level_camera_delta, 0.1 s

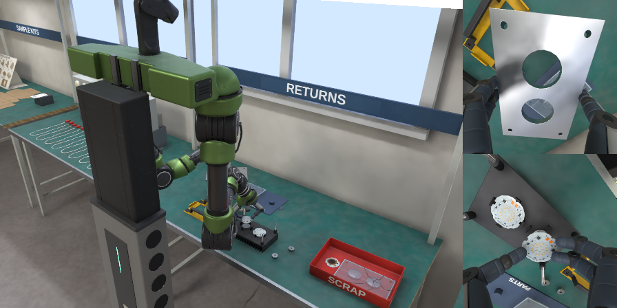R 63 1005 1345, 0 100 3, -99 0 -12, 36, tips 0 -27 129, 12 30 131, -12 23 129. L -25 931 1621, 0 100 -1, 1 1 100, 121, tips 0 69 146, 12 -69 147, -12 -69 147. Base. Camera 1862, 0 45 89, 100 0 0

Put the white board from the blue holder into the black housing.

R500504500500500500485t500503499i500495498m500500500 L500500500500500500485t500476504i500523504m500520504
